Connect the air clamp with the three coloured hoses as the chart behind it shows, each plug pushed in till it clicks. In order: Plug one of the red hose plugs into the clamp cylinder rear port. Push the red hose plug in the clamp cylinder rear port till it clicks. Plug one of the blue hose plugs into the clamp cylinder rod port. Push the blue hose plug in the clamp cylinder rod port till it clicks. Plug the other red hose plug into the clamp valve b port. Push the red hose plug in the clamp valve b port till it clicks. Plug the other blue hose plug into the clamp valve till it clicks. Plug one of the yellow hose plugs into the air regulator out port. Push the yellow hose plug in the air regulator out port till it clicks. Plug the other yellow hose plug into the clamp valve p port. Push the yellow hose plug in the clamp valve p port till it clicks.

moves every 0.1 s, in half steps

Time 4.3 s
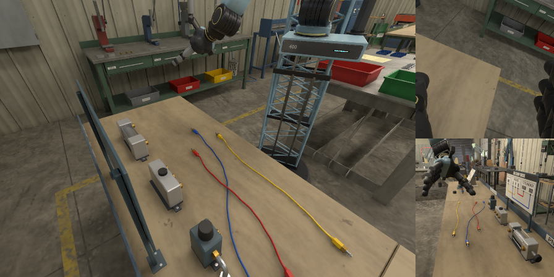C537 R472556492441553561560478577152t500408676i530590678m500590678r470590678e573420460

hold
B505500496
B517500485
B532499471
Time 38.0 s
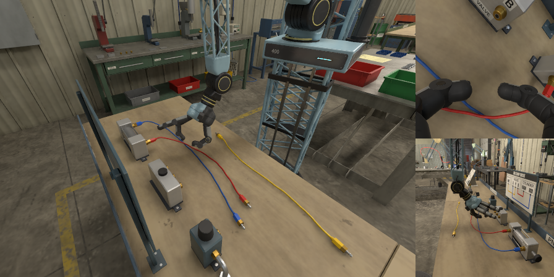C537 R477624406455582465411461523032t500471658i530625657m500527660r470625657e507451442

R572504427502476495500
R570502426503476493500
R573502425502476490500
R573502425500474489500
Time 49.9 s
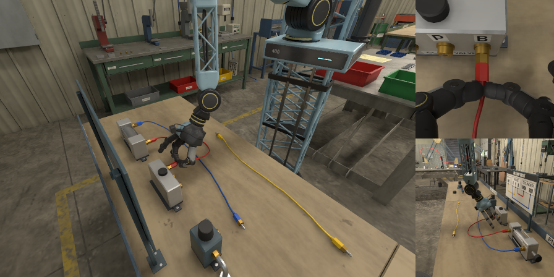C537 R466632387456584469443500582000t500487658i530594676m500507661r470594676e501463441

R490498493t500523482i500503499m500464468r500503499
R500500500t500509492i500513494m500483484r500514493
R502500501t500491498i500522488m500509497r500521488
R499500497500502500500t500485500i500517489m500519499
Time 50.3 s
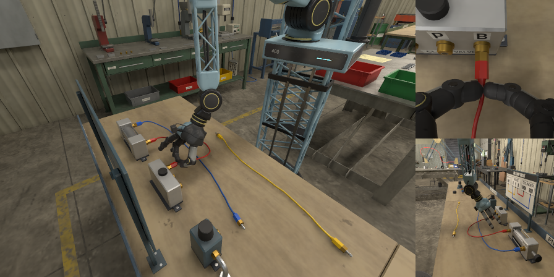C537 R467633388455584469444500583001t500485657i530608670m500509659r470607670e501463441

Rt500484501i500514490m500521501r500516489
Rt500490501i500511491m500514501r500512490
R502498501t500496500m500505500r500508493
Rm500500501
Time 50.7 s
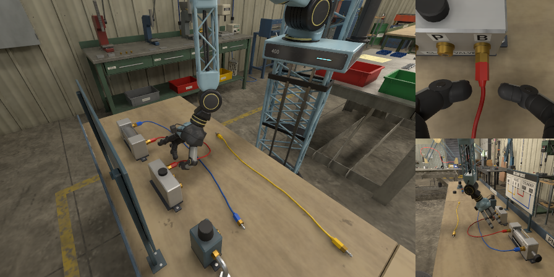C537 R466632387455584470444500583033t500471658i530623658m500528660r470623658e501463441

R504496500m500499500
R515476507500494500500m500499500
R529454509502488501500
R544444500505480504500
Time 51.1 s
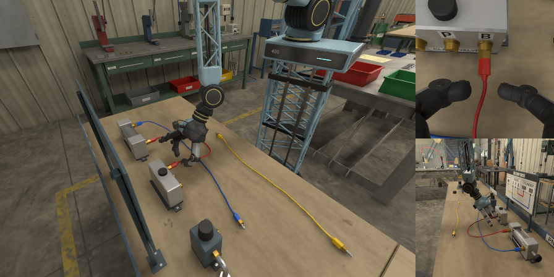C537 R470627388456584468441499581033t500471658i530623658m500527660r470624657e503458443

R554450483506472507500
R552466466504468511500
R547478460504466511500
R545486452506466511500e531490459
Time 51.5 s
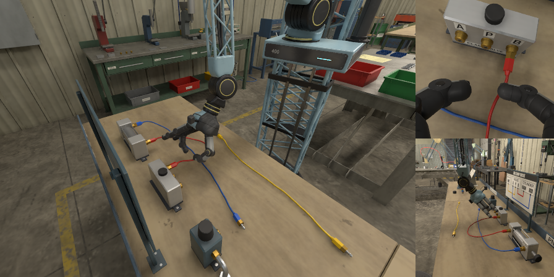C537 R481619382458582461424492565033t500471658i530623658m500527660r470624657e509451440

R547492449506468511500
R549496445506468511500
R547496444506468511500
R548498443507466510500
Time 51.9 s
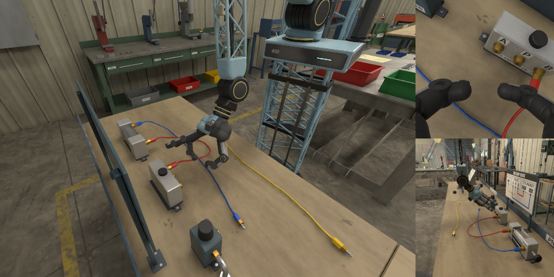C537 R491618370461580455412482544033t500471658i530623658m500527660r470624657e516450430

R550502442507466508500
R549504445507466503500
R546506446509466500500
R543510449508466497500
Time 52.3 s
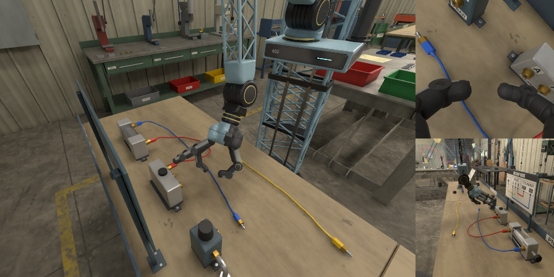C537 R502619358470582451405476519033t500471658i530623658m500527660r470624657e522450423

R542514451505466494500
R535516456505466489500
R531520461504468486500
R531526461500468485500
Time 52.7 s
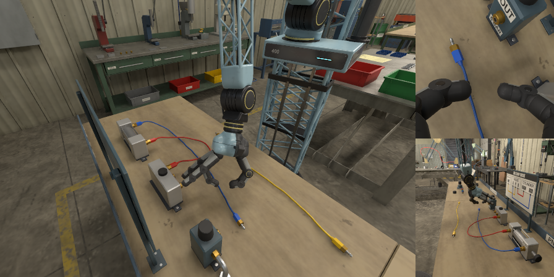C537 R510622348488585450402482493033t500471658i530623658m500527660r470624657e518455424

R529534465500468485500
R519542471498470486500
R515548476497474488500
R510550487496480489500
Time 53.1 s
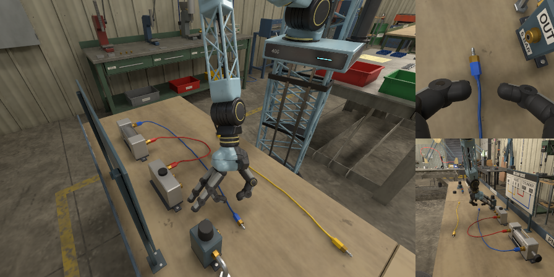C537 R516631341507586449405491472033t500471658i530624658m500527660r470624657e504470431

R507544494496488494500
R503526499497494497500
hold
hold
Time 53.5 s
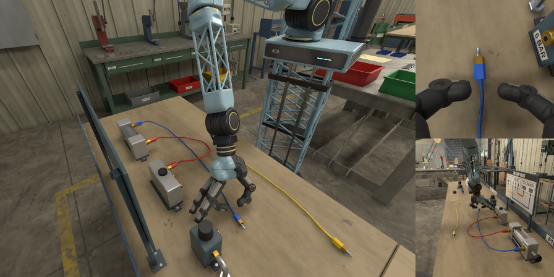C537 R517637340512585448406493466033t500471658i530624658m500527660r470624657e498479435

hold
R499516502t500502500m500498500
R499530502t500505500m500495500
R499534502
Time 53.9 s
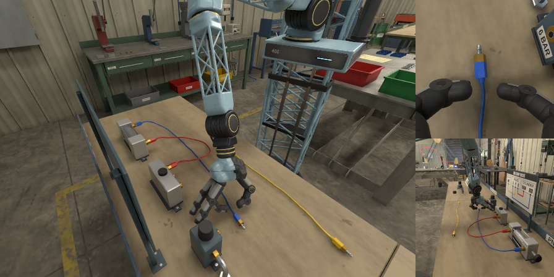C537 R517640340512585448406493466029t500472658i530624658m500525660r470624657e497482434

R500528500t500504500m500495500
R502522501t500503500m500495500
R500516500t500503500m500495500
R499512502t500503500m500495500
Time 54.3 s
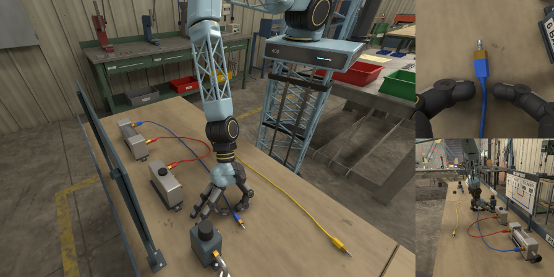C537 R517644340512584448406493466019t500477657i530624658m500519660r470625656e496486433

Rt500503501m500495500
Rt500503501m500495500
Rt500503501m500495500
Rt500503501m500495500
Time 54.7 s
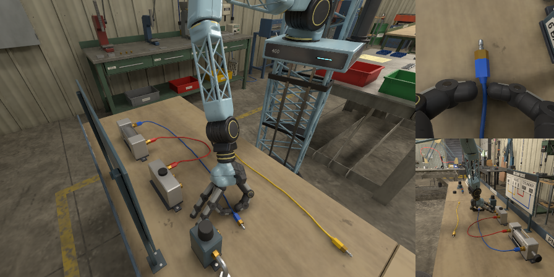C537 R517645340512585448406493466011t500479657i530624658m500513660r470626655e497486433

Rt500503501m500495500
Rt500503501m500495500
Rt500504501m500495500
Rm500495500
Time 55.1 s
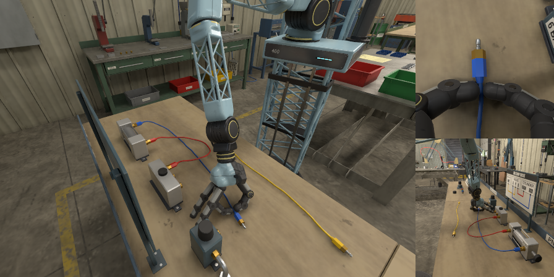C537 R517645341512585448406493466002t500482657i530624658m500507660r470626655e497486433

Rt500504501m500495500
Rt500501501m500499499
R498510499t500510496i500499501m500484490r500496504
R498506499t500519489i500496503m500471476r500494506
R498500499t500526483i500492506m500462464r500493506
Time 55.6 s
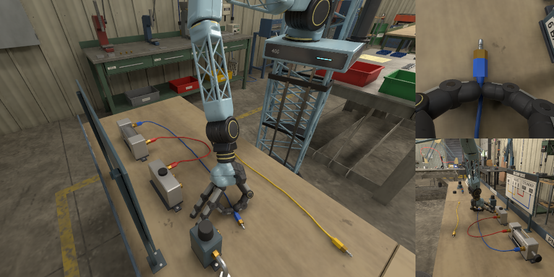C537 R517645341512585448406492466000t500483657i530622660m500506660r470625656e497486433

R498492499i500492506r500493506
R500482500i500492506r500493506
R500474500t500525483i500492505m500461464r500492506
R500470500t500524483i500492505m500462465r500492506
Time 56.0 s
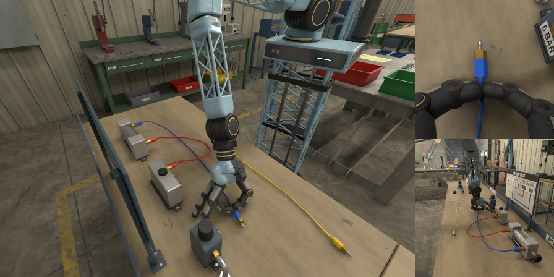C537 R516641341512585448406492466000t500485657i530611667m500506661r470617663e497483434

R503480499t500522486i500492505m500465470r500492506
R500494500t500519488i500492505m500469475r500492505
R500500500t500516490i500492505m500473479r500492505
Rt500513492i500491504m500477484r500492505
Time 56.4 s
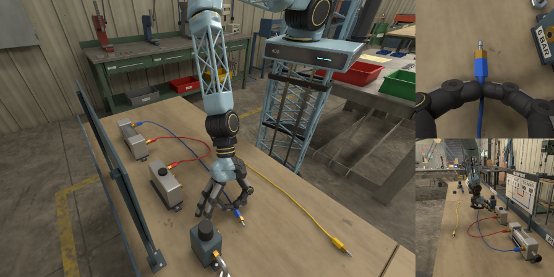C537 R517639340512585448406493466000t500485658i530602673m500506662r470607670e497481435

R499494502500502500500i500493504r500492505
R498472505503508503500i500495502r500492504
R496450509504518506500i500497501r500496502
R495448515504526511500t500515491i500499500m500475482r500498501
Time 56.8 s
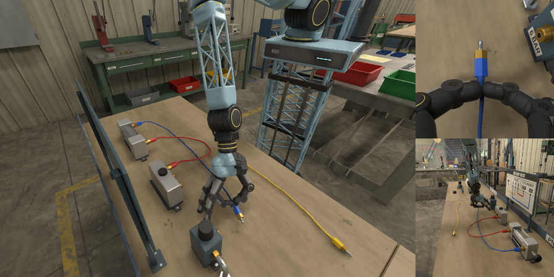C537 R516633342507585448404491472000t500485658i530594677m500506662r470598675e502472431

R491458525505532513500t500518489m500472478r500498501
R486470531503536512500t500520487m500468474
R483480534501536513500t500522484m500465469r500499500e584448439
R480488539501536513500t500524482m500462465r500499500e573464445
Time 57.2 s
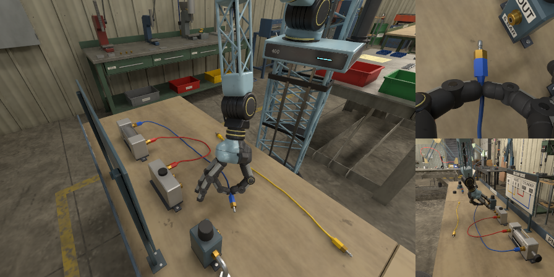C537 R513627348488586450401484497000t500485658i530594677m500506662r470596676e519458420

R480490539500538511500t500526480m500460461r500499500e556476459
R479494543499538506500r500498500e538486473
R477496547498538504500e529490480
R475498546497538503500
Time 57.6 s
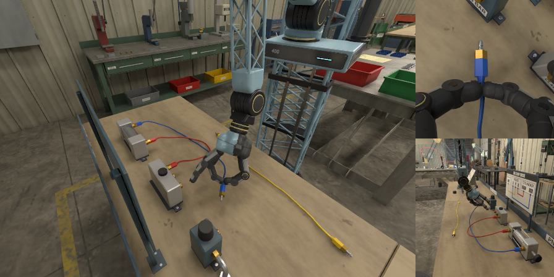C537 R508625357471584455405480524000t500485658i530594677m500506662r470594676e526454415

R478500545497538503500
R478502545501538503500
R477504542503538503500
R479506537502538505500
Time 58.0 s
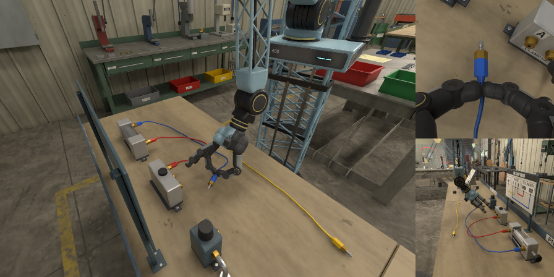C537 R503625367458584464416479550000t500485658i530594677m500506662r470594676e530453412

R480508535505538509500
R478510530506536511500
R475512522505534513500
R467518509504532515500
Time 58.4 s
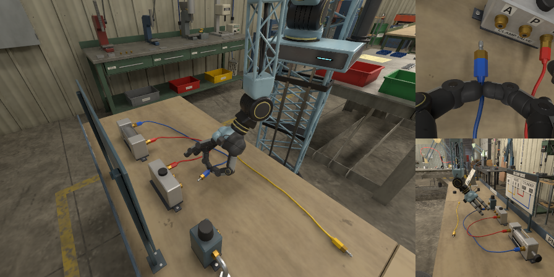C537 R498627373445581479433472569000t500485658i530594677m500506662r470594676e538457404

R460522497504528515500
R461522485503522512500
R466520478500514509500
R478512486t500525481m500461463r500500501
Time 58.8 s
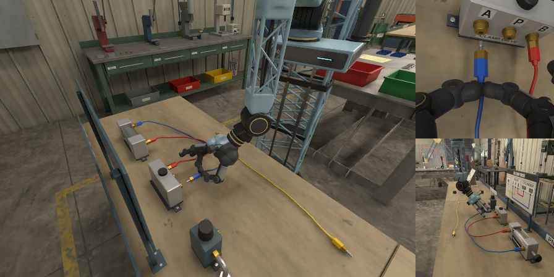C537 R489632372436576490448466579000t500485658i530594677m500506662r470594676e543465396

R492504494t500523484i500499500m500464468r500499501
Rt500521486m500467472r500498501
Rt500518489i500495502m500471477r500495502
Rt500515491m500475482
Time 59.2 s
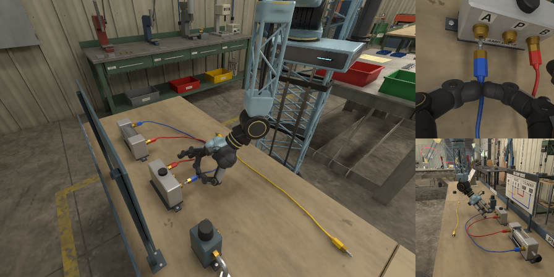C537 R488632371435576491449466579000t500485658i530592677m500506662r470592677e543466395

Rt500514492i500499501m500477483r500499501
Ri500502499r500502499
Ri500503499r500503499
Ri500503499
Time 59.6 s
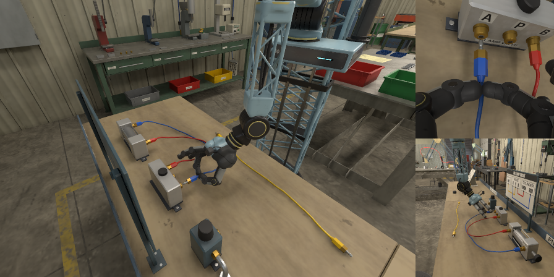C537 R488632371435576491449466579000t500485659i530592677m500506662r470593677e543466395

R497500501i500502499r500502499
R492500499499498502500
R490502498499496502500
hold
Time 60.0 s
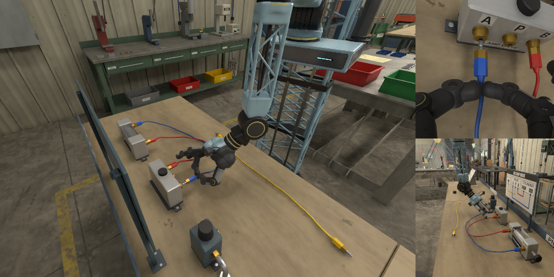C537 R487633371435575489448466578000t500485659i530594677m500506662r470594677e542466395

Ri500501500
hold
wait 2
R498498499
R495498496
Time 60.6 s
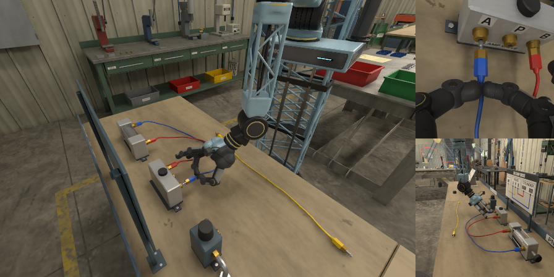C537 R486632370435575489448466578000t500485659i530595677m500506662r470594677e542466395

R494498495
R494500495
hold
hold
Rt500517489m500473479
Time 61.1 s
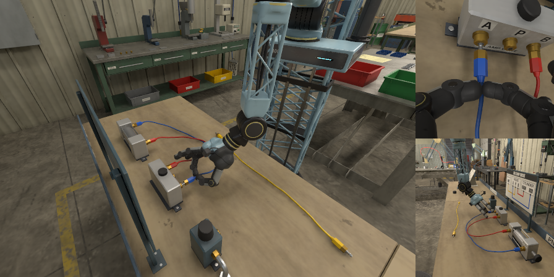C537 R485632369435575489448466578000t500485659i530595677m500506662r470594677e542467395

Rt500514491i500499500m500477483
R498500499
R494500495
R488500492t500515490i500501500m500475481
R482500487t500518488m500472477
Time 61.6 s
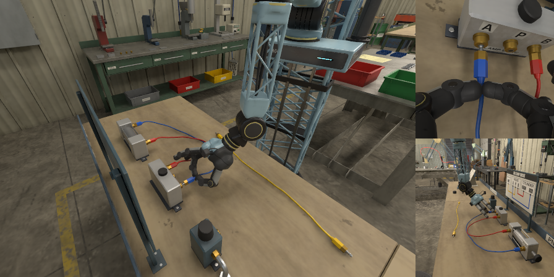C537 R485633369435575489448466578000t500485658i530594677m500506662r470594677e541467395

R477500483t500520486m500468473
R474498484t500522484m500465469
R474496484500500500500t500524482m500462465
R472496483t500526480m500460461
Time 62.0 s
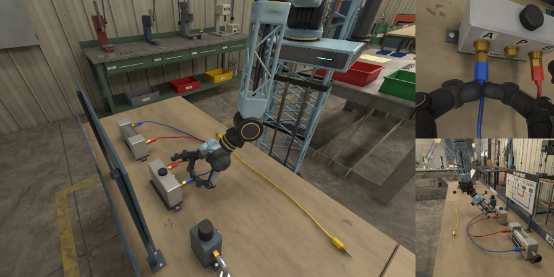C537 R483632367436576489447466578000t500486657i530595677m500506661r470594676e541467395

R471496482t500526481
R472496483m500460462
hold
hold
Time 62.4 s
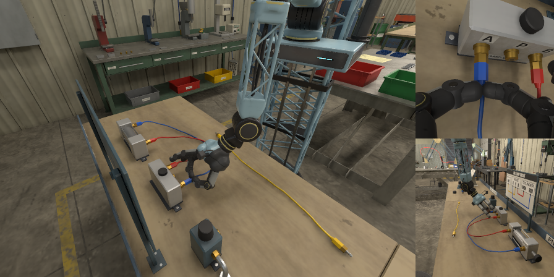C537 R482632367436576489447466577000t500486657i530595677m500506661r470594676e541467396

hold
hold
R490498493t500523484i500503498m500464467r500503499
R501498498t500509492i500514492m500484484r500515492
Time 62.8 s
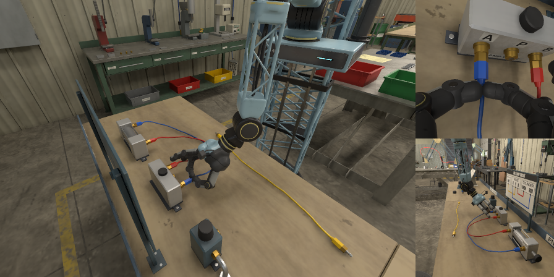C537 R482632367435575489447466578000t500486658i530596676m500506661r470596676e541467396

R501500498t500492500i500520489m500510497r500521487
Rt500485502i500521487m500520499r500524484
Rt500484502i500515489m500522500r500518487
R500498500t500489501m500514501r500509493
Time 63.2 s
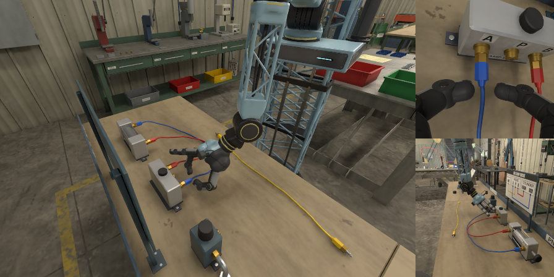C537 R482632367435575489448466578030t500473658i530619662m500525660r470623659e541467395

Rt500496500i500505496m500505501r500503497
Ri500505496m500499500
Ri500504496m500499500r500501499
R513490501501496498500t500501500
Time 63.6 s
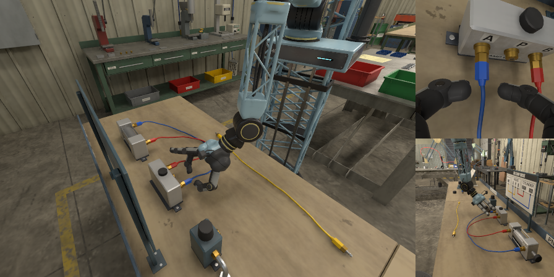C537 R483632367435575489447466578033t500471658i530622659m500527660r470624657e541467395

R532470501500492496500i500503497
R555458499498484490500
R572460491498474486500
R578472482496470485500
